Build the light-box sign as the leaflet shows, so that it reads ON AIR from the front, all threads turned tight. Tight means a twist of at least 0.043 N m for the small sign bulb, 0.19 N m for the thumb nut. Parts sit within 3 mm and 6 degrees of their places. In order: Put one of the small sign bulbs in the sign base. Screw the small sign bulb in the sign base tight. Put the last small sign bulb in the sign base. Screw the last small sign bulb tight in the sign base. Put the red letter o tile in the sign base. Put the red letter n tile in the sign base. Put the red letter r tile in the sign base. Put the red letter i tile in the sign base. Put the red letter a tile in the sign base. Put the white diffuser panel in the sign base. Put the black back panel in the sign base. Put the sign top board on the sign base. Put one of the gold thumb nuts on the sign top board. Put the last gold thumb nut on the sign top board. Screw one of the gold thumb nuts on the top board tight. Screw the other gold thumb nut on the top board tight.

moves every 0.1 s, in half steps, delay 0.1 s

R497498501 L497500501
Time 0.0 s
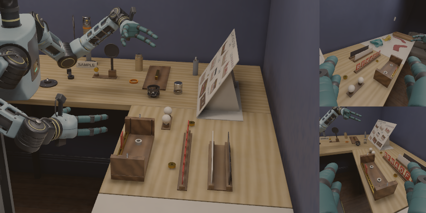C526 R447657554547525584588493453112t519434631i519566631m481566631r481434631e357608530 L483645701543519411413482454112t519566631i519434631m481434631r481566631e397679749

R497494501 L497494501
R497484501e500486500 L497484501e500484500
R499468502e501468498 L497468501e500468500
R499452502e500454500 L497452501e500452500
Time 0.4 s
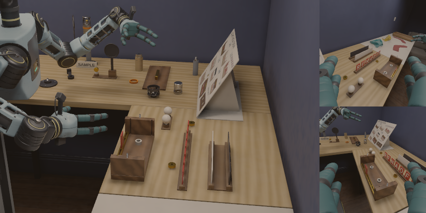C526 R447656554547525584588493453112t519434631i519566631m481566631r481434631e357608530 L483643701543519411413482454112t519566631i519434631m481434631r481566631e398678750

R497438501e499444502 L497438501e503444502
R497436501e499444502 L497436501e503442502
R497438501e499444502 L499438502e504444500
R497444501e500446500 L499444502e503448499
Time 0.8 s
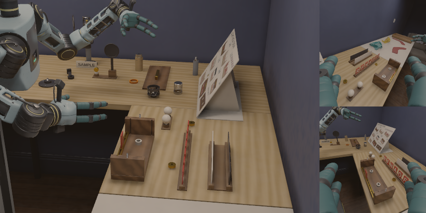C526 R447646554547525584588493453112t519434631i519566631m481566631r481434631e356599530 L483633701543519412413482454112t519566631i519434631m481434631r481566631e398669750

R497448501e500448500 L499448502e500450500
R497448501e500450500 L497450501e500450500
R497448501e500450500 L497450501e500450500
R497450501e501452498 L497450501e498450499
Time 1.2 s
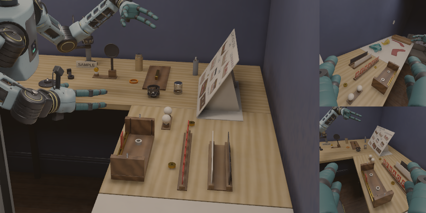C526 R447636554547525584588493453112t519434631i519566631m481566631r481434631e356590530 L483624701543519411413482454112t519566631i519434631m481434631r481566631e398660750

R497452501e501450498 L497450501e498450499
R499458502e504452497 L497456501e495452497
R499468502e505460496 L497468501e495462497
hold
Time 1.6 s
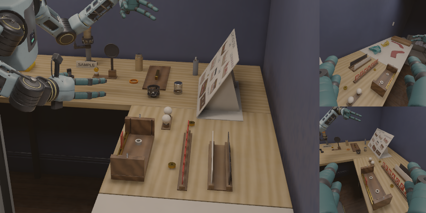C526 R447629554547525584588493453112t519434631i519566631m481566631r481434631e356581530 L483616701543519411413482454112t519566631i519434631m481434631r481566631e398652750

hold
R497498501
hold
hold
B501499497
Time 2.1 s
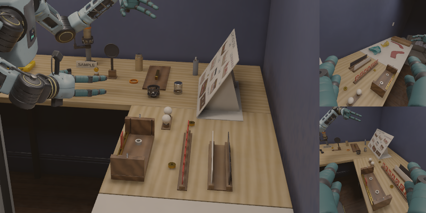C526 R447627554547525584588493453112t519434631i519566631m481566631r481434631e357578529 L483615701543519411413482454112t519566631i519434631m481434631r481566631e397649749

B503495486
B506488469
B509482452
B511478441
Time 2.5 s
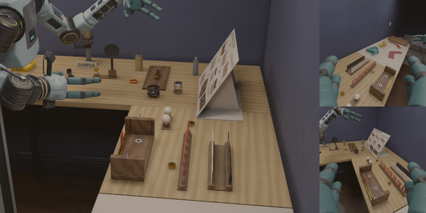C526 R443627547553526581585493447112t519434631i519566631m481566631r481434631e353578528 L488615691537518409410482460112t519566631i519434631m481434631r481566631e404649745

B511477438
B510478441
B509481449
B507486463
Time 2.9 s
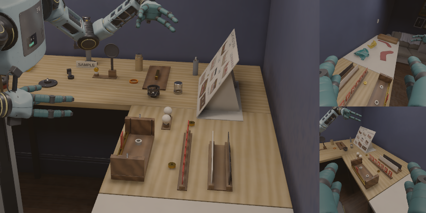C526 R430628522566525570574494433112t519434631i519566631m481566631r481434631e338578522 L500615656520519404404482477112t519566631i519434631m481434631r481566631e426649727

B504493482
hold
hold
hold
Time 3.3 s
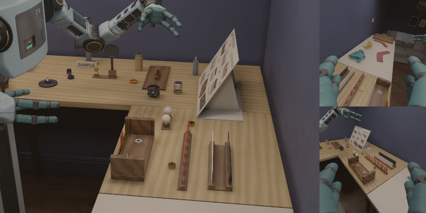C526 R425627517570525567570493429112t519434631i519566631m481566631r481434631e331578520 L502614647515519403403482482112t519566631i519434631m481434631r481566631e434649719

hold
hold
hold
hold
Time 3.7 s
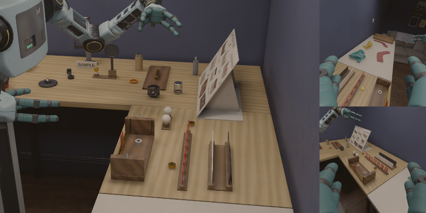C526 R425627517570525567570493429112t519434631i519566631m481566631r481434631e332578520 L502615647515519403403482481112t519566631i519434631m481434631r481566631e434649719

hold
hold
R503498502
R520500502497500496500
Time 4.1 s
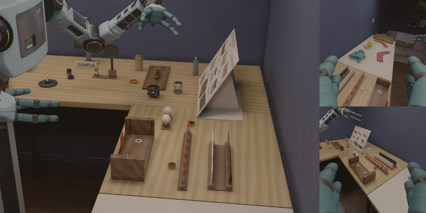C526 R425627517570525567570493429112t519434631i519566631m481566631r481434631e332578520 L502614647515519403403482481112t519566631i519434631m481434631r481566631e434649719

R548500504492502493500e523502479
R583498507489504487500e540502465
R617500515486506483500e560508451
R647500527487508479500e577520440
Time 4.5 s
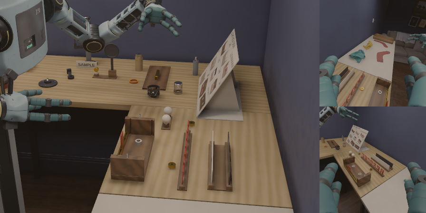C526 R435627518571525565569487429112t519434631i519566631m481566631r481434631e335579517 L502614647515519403403482481112t519566631i519434631m481434631r481566631e434649719

R671502543489514478500e591532436
R684504557493520476500e601554435
R686506572497528477500e607576441
R678506579502534480500e608602450
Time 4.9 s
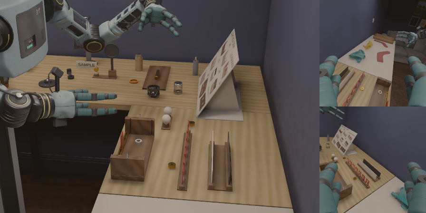C526 R465628526579518559562474426112t519434631i519566631m481566631r481434631e351584506 L502615647515519403403482481112t519566631i519434631m481434631r481566631e434649719

R659508580505538487500e598626463
R632510572505540496500e587644484
R599516556502540505500e569658504
R565524532500538516500e547668526
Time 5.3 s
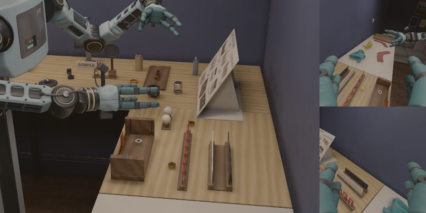C526 R492630539590511541543472414112t519434631i519566631m481566631r481434631e368603499 L502615647515519403403482481112t519566631i519434631m481434631r481566631e434649719

R529540502500534528500e519674547
R489560478502526538500e497670567
R455578461503518543500e476656583
R425590454507508545500e461636595
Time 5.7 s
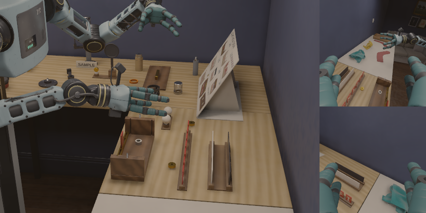C526 R498637539593526524530478407112t519434631i519566631m481566631r481434631e373631505 L502615647515519403403482481112t519566631i519434631m481434631r481566631e434649719

R403596452510500544500e452616599
R388596458509496542500e447592599
R383590467510492535500e448570592
R390576475508490530500e453550579
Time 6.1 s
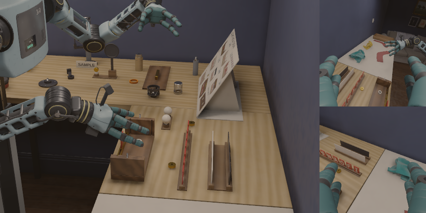C526 R482654531584548526534490406112t519434631i519566631m481566631r481434631e365652521 L502614647515519403403482482112t519566631i519434631m481434631r481566631e434649719

R404560483508490523500e462534564
R427542491505492516500e472522546
R452526496503496511500e484512528
R476512498502498505500
